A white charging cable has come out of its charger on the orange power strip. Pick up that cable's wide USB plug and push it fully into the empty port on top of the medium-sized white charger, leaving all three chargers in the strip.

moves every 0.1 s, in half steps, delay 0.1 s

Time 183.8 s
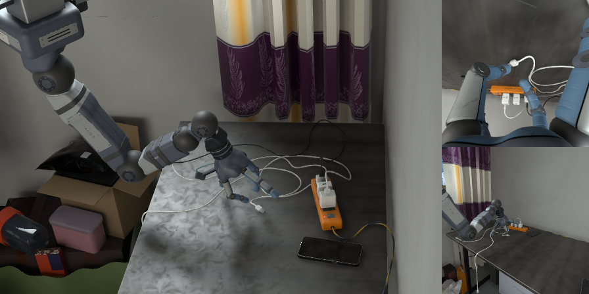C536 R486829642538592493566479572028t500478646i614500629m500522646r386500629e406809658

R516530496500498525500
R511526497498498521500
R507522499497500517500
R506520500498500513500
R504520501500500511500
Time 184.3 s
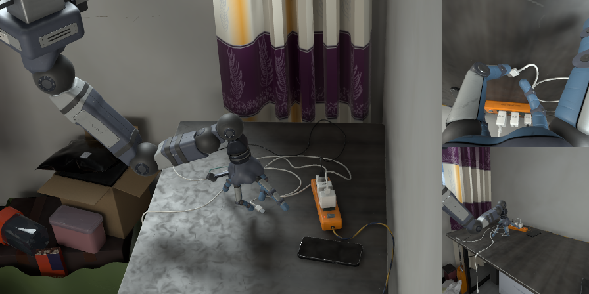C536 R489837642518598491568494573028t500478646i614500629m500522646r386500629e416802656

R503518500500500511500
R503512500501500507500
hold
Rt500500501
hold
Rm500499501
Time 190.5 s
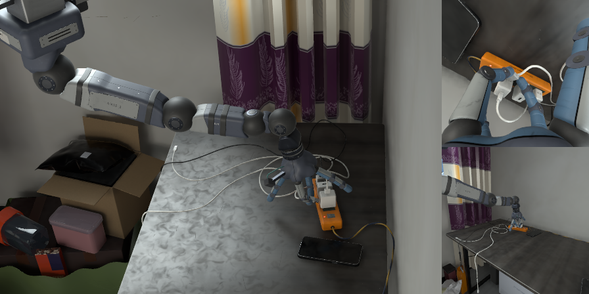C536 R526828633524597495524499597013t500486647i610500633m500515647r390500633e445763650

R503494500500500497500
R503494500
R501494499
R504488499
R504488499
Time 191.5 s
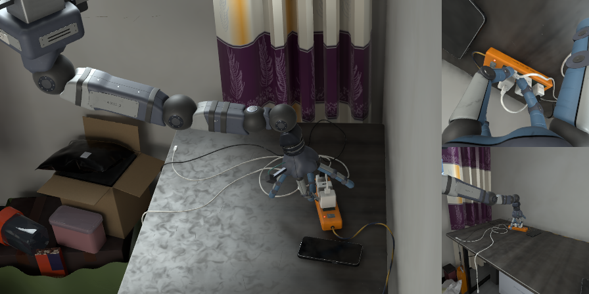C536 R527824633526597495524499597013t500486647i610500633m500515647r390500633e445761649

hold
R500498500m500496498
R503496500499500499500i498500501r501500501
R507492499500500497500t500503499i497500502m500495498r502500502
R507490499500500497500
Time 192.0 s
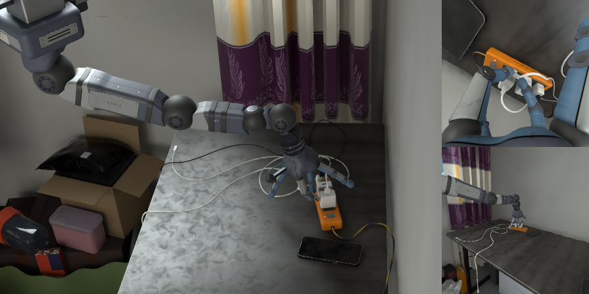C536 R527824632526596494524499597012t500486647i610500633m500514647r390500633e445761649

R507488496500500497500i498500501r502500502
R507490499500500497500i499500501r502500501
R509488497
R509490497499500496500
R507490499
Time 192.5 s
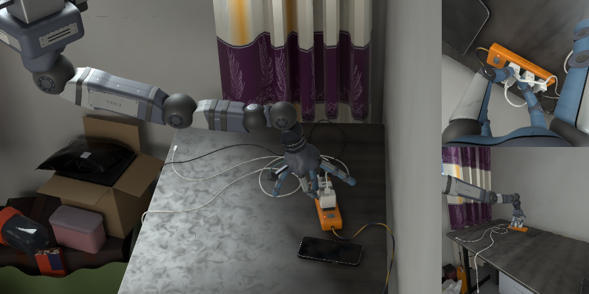C536 R529821632528596494524498597012t500486647i608500634m500514647r393500635e446759649

hold
hold
hold
hold
hold
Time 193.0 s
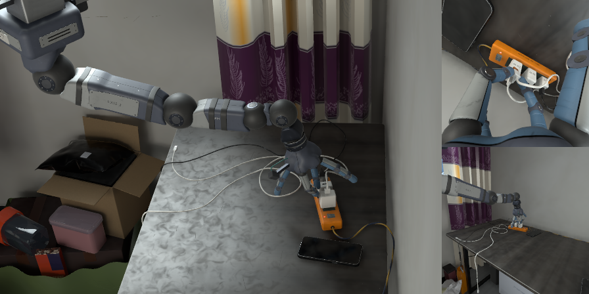C536 R530820632530595494524499597012t500486647i608500635m500514647r393500635e446760649

Rt500504498i499500501m499494497r500500501
Ri497500502m499493497r503500502
Rt500505497i495500504m499492496r505500504
R501498501500502500500t500505498i495500504r503500502
R501492504503510497500i495500503m500493496r504500503
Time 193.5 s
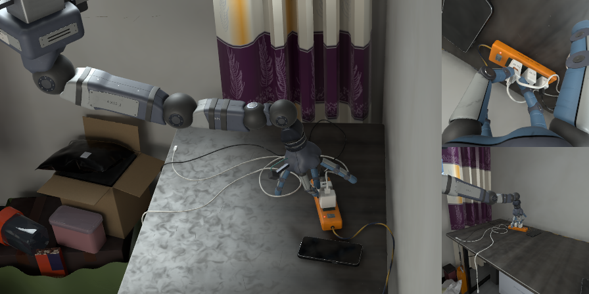C536 R530820632530595494524499597011t500486647i605500636m500514647r395500637e446760649

R501484507507520496500i498500501r503500502
R498486507509528494500
R500488508509530494500i498500501
R501496513511532495500
R503498511513534496500i497500502r502500501
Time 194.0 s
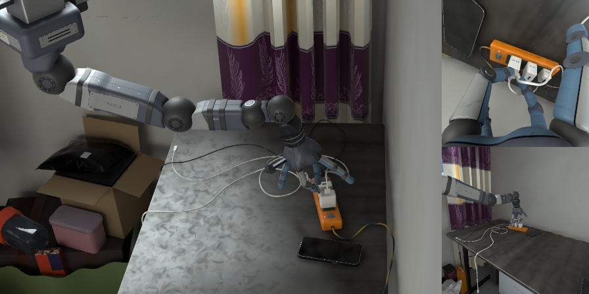C536 R530817633532595494542492591011t500486647i601500639m500513646r399500639e445764650

R503500509513536496500t500505497i498500501
R503498511513536493500t500507497i497500502m499491496r503500501
R504500513513534493500t500507496i496500502m499490495r504500502
R505500511513534496500t500508496i495500503m500488495r506500503
R507500510513534496500t500507496i495500502m500490495r507500503
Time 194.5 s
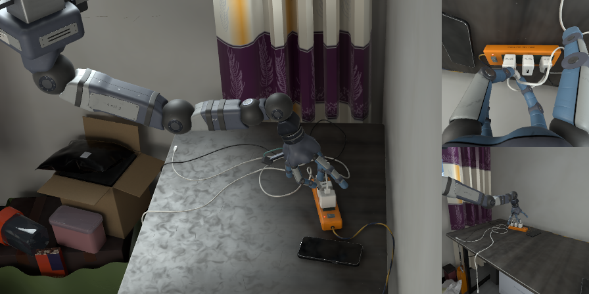C536 R531816636535594494568480571011t500486647i597500642m500514646r402500641e444767652

R507498513513534496500t500508496i496500502m500488494r506500503
R505500511513534496500t500509496i497500501m500486493
R508500511514532497500t500510495i498500501m500485492
R510502513514532497500i498500501
R511500512514532497500
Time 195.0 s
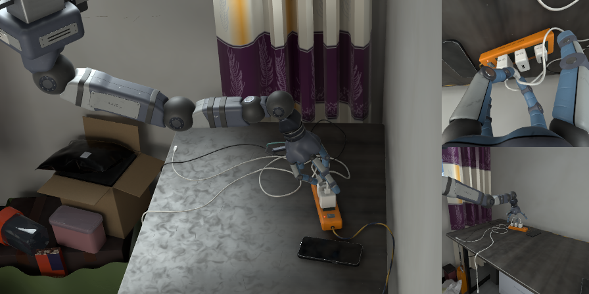C536 R533817640535593494585470544010t500487647i591500644m500513647r409500645e445765653

R510500516514532497500r501500500
R510500513513532499500
R508504509513532499500
R508506506511530497500t500508496m500487494
R504504501507518499500t500507496m500489494
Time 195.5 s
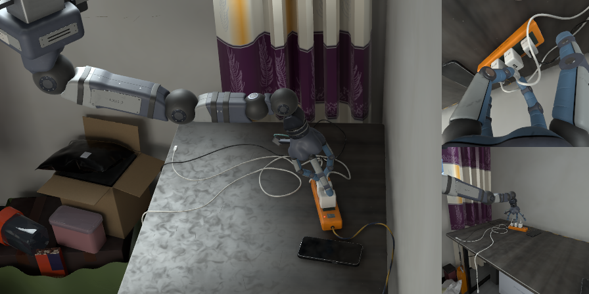C536 R535817643535593495593466513010t500487647i590500645m500513646r411500645e447760654

Rt500506497m500490495
Rt500505498i502500499m500493497r497500499
Ri505500498r495500498
Ri506500497r494500497
R499504501i505500497r495500497
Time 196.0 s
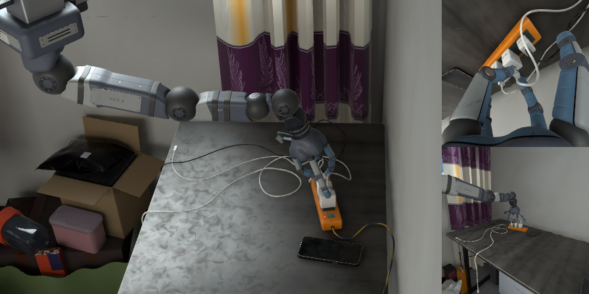C536 R536817643535593496594465504011t500486647i592500644m500513647r408500644e447759654

R497506500
R497506500
R499504499i502500499r498500499
hold
R499502499
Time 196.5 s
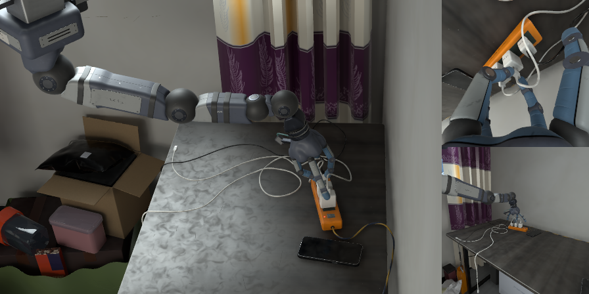C536 R535818643535593496593465504011t500486647i596500642m500513647r404500641e447760654

R497504497
R494504497
Rm500492496
Rt500507496i498500501m500490495r501500501
R497504503t500508496i496500502m500489494r504500502
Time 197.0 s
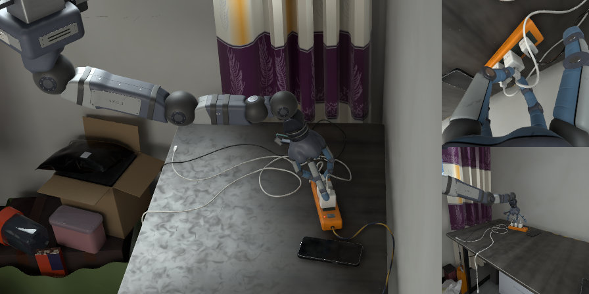C536 R535819643536593496593465504011t500486647i598500641m500513647r403500641e446762654

Rt500509496i495500503m500487494r505500503
R496504501t500509495i495500503m500486493r505500503
Rt500510494i496500502m500485492r504500502
Ri497500501
Rt500510495i498500501r502500501
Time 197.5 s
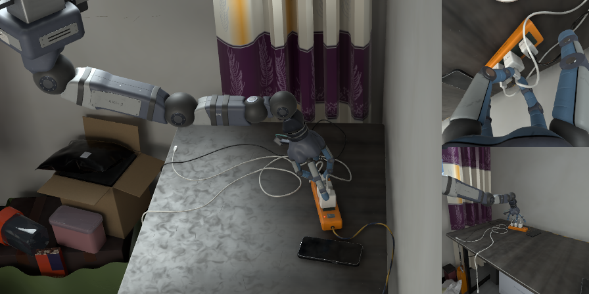C536 R535819643536593495593464504010t500487646i592500644m500513646r408500644e446763654

Rt500509495m500486493
R499504499t500508497m500489495r501500501
R501504499t500507497m500490496
R501504499t500506497i501500499m500491496r499500500
R501504499t500505497i503500498m500492496r497500498
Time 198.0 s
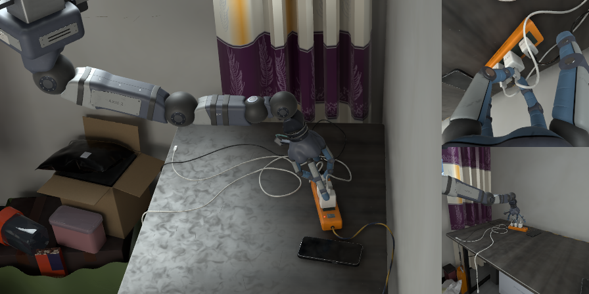C536 R535819643536593495593464504010t500487647i590500645m500513646r410500645e446762654

R501504499t500505498i505500498m500492497r495500497
R501504499t500504498i506500497m500493497r494500497
Ri505500497r494500497
Ri504500497r495500497
Ri504500498
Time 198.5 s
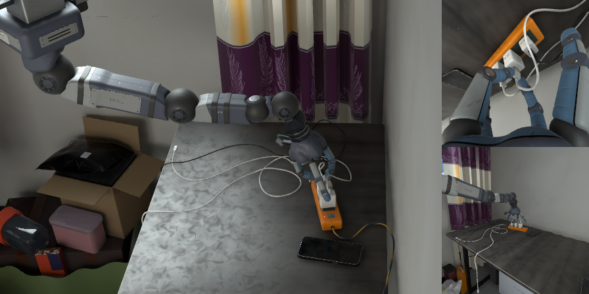C536 R535819642535593496593465504011t500487646i596500642m500514647r403500642e447760654

Ri504500498m500493497r497500498
Rt500505498m500491496r497500498
R500500500t500508496i499500500m500486493r500500501
R500498500t500510495i495500503m500484491r505500503
R500498500i493500504r507500504
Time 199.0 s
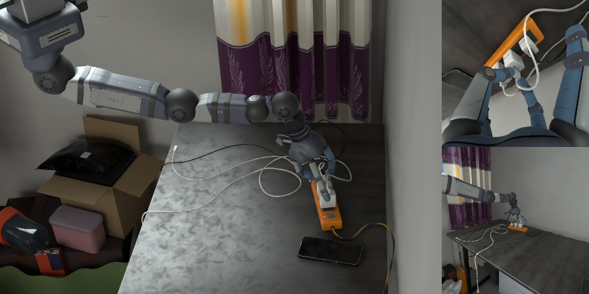C536 R535819642535593496594465504010t500487646i600500640m500514647r399500640e447759654

R501496499t500507497i494500503m500489495r504500502
Rt500504498i496500502m500492497r503500501
Ri501500500r501500500
Rt500505498i503500499r499500499
Ri503500498r497500499
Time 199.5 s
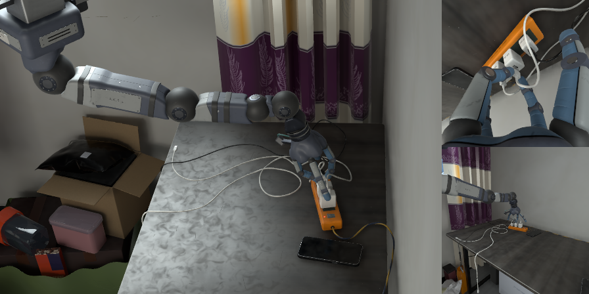C536 R536818642535593496594465504011t500486647i595500643m501513647r406500643e447759654

R500500500
R497500500
R496500501
Ri502500499r499500499
hold
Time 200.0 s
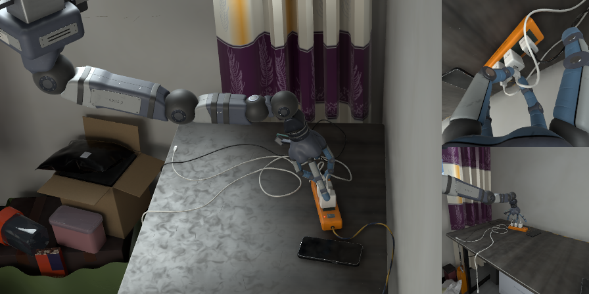C536 R535818642535593496594465504011t500486647i597500641m501513647r403500642e447760654

hold
R500502500
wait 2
R500502500
hold
R497502500
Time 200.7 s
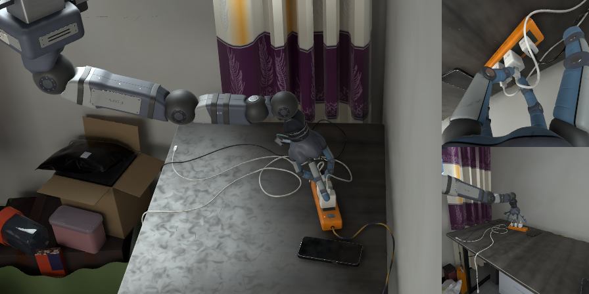C536 R535819642535593496593465504011t500486647i598500641m501513647r402500641e446761654

hold
hold
hold
hold
hold
hold
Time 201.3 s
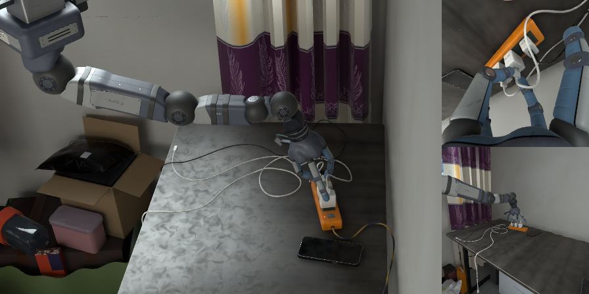C536 R535819642535593496593465504011t500486647i598500641m501513647r402500641e446761654

R497504500
hold
Rt500506497m499491496
Rt500507497i498500501m499490495r502500501
Rt500508496i496500502m499488494r504500502
Rt500509495i495500503m500486492r506500503
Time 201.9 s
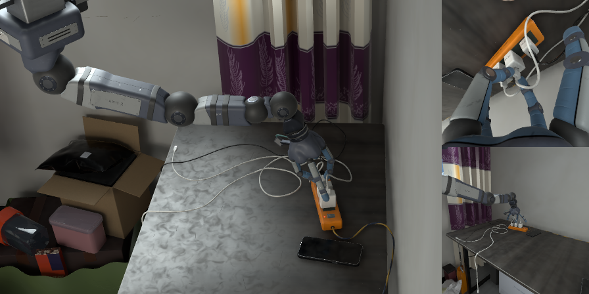C536 R535819642536593496593465504011t500487647i598500641m500514647r402500641e446762654

Rt500510495i495500503m500485492r506500503
R497500500i495500502m500484492
Rt500510495
Rt500509495i498500501m499486493r502500501
Rt500506497m499491496
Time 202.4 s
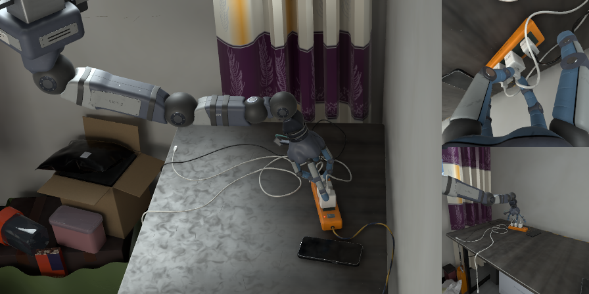C536 R534819642535593496593465504010t500487647i590500644m501513647r409500644e446763654

R497502500t500505497i503500499m499492496r498500499
Ri505500498r495500498
Ri506500497r494500497
R500502500t500507497i504500498m500490495r496500498
Rt500506498m500492497
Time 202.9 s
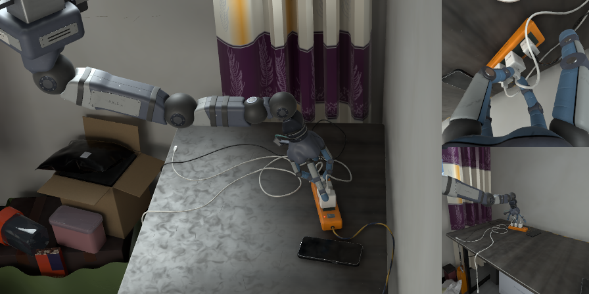C536 R534819642536593496593465504011t500486647i595500643m500513647r405500643e445763654

Rm500491496r499500499
Rt500507496m500490495r501500500
Ri498500501m500489495r502500501
R500504500t500507497i497500501m500490495
R503504500t500504498i499500500m500493497r499500500
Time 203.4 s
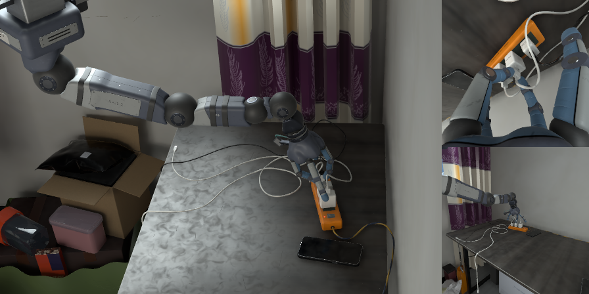C536 R534819642536593496593465504010t500487647i596500642m500514647r405500642e446763654

R503504500i504500498r496500498
R503504500i506500497r495500497
R503504500i506500497r495500497
hold
R501504501
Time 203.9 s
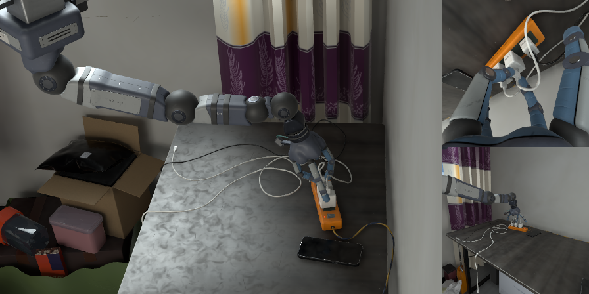C536 R535819642535593495593465504011t500487646i599500640m500514647r401500640e446760654

hold
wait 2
Rt500509496i502500499m500485492r498500499
Rt500515492i499500500m500476486r501500500
R501506501t500521487i496500502m500468478r504500503
R503510500i494500503r507500504
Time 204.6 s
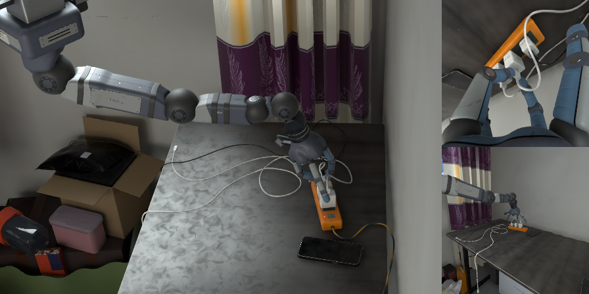C536 R535819642535593495594465504010t500488646i602500639m500514647r398500639e447760654

R503512500i493500504r507500504
R501512501i494500503
R500514503500500497500i494500503r505500502
R500516503
R500518503
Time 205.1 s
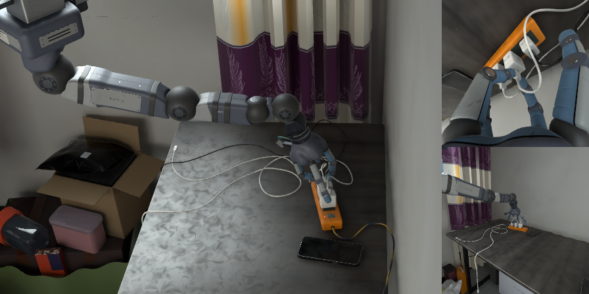C536 R536821642536593495593464504008t500490645i593500644m500514647r407500643e447759654

R500518503500500500500r502500501
R497518503
R497520503
R497522503500500500500
R496524504
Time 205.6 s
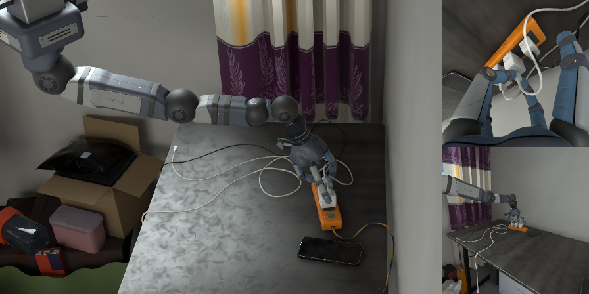C536 R536822642537593495593463504008t500492643i591500645m500516648r410500645e447760654

hold
Rt500514492i499500501m499464476
R497512503
R500504503
R500500503
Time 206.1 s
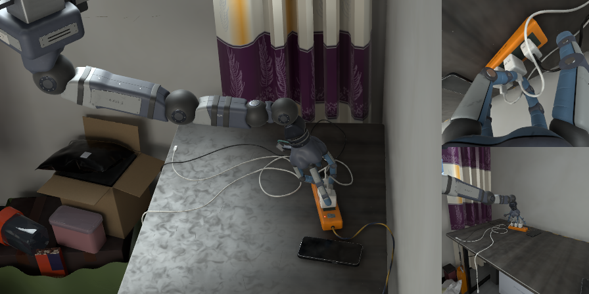C536 R536823642537593495593463504008t500494642i590500645m501518649r410500645e446761654

R500496503
hold
Rt500513493m499467479
R503498500t500507497i499500500m499476487r501500501
Rt500504498m499480489
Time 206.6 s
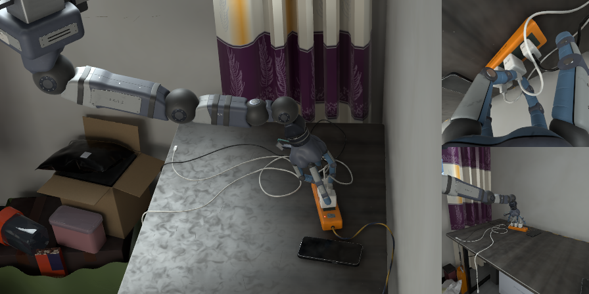C536 R536823642537593495593464504008t500492643i590500646m501517649r410500645e447760654

Rt500505498r501500500
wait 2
Ri501500500r499500500
R503500500
hold
Rt500507496m499478488
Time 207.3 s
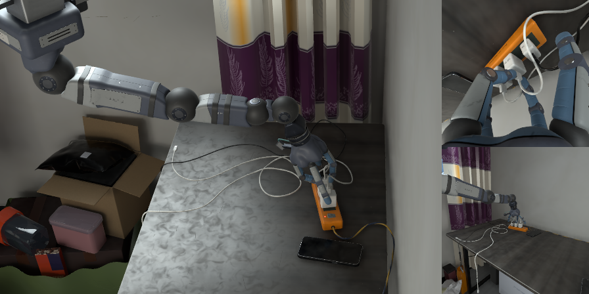C536 R536822642537593495593464504010t500491644i590500645m501517649r410500645e447759654

hold
Rt500506497m499480489
Rt500504498i502500499m499482490r498500499
Rt500497500i512500494m499490494r488500493
Rt500490502i518500489m499500497r483500491
Rt500488503i516500490m499504498r479500486
Rt500488503i510500493m499505499r486500490
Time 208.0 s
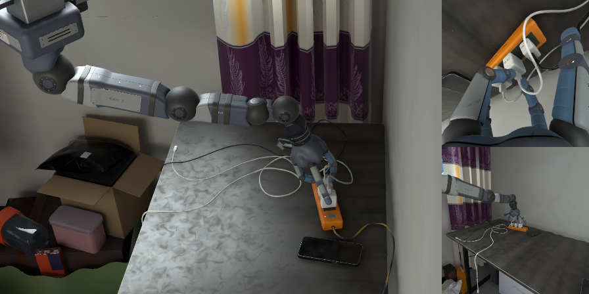C536 R536822642537593495593463504012t500489644i599500641m501517648r401500641e447758654

Rt500489503i510500492r492500493
Rt500490503r493500494
Rt500490503m500501500r496500496
R494498500500500500500t500487503m500503500r496500497
R493486498500500497500t500486504r499500499
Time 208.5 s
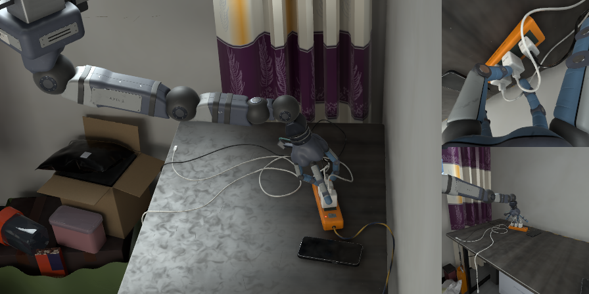C536 R537821642537593495593463504024t500482645i614500630m500521647r387500630e447758654

R490472498499500493500t500489503r499500499
R492460497497502489500t500502500
R487454498499502487500t500507499
R477450497499502484500t500507498
R468446495496502482500t500504499
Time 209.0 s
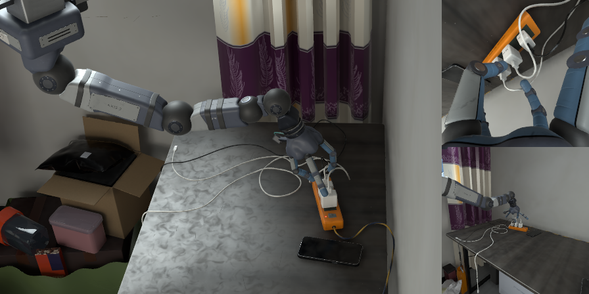C536 R535813642544590494590456503036t500472648i614500629m500524647r386500629e442771655

R456446501496502479500
R450444501498502477500
R446442499498502477500
R458454499497502483500
R479478498
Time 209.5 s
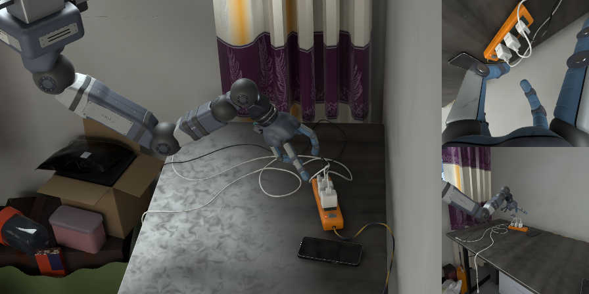C536 R524798641560579491580440503032t500476647i614500629m500524647r385500629e432787655

R497494500500500497500
hold
hold
hold
hold
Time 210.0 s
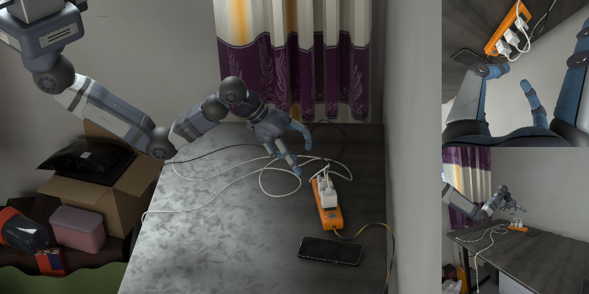C536 R521795641564577490577436503032t500476647i614500629m500524647r385500629e430789655

hold
hold
hold
hold
hold
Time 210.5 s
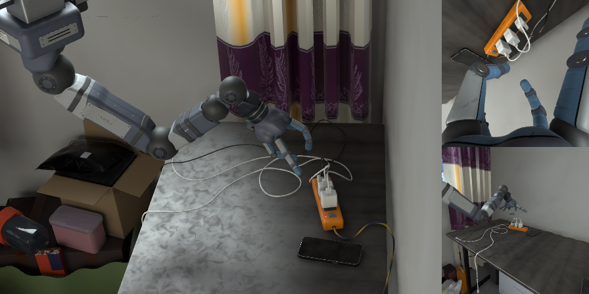C536 R521795641563577490577436503032t500476647i614500629m500524647r385500629e430789655

hold
hold
hold
hold
hold
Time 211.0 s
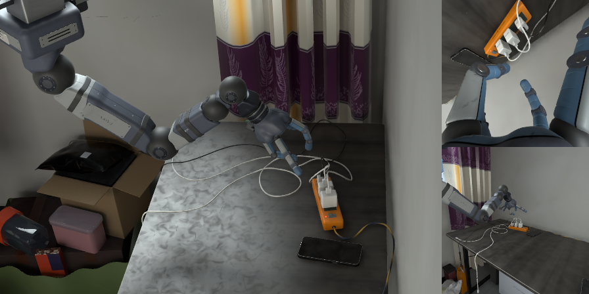C536 R521795641563577490577436503032t500476647i614500629m500524647r385500629e430789655

done
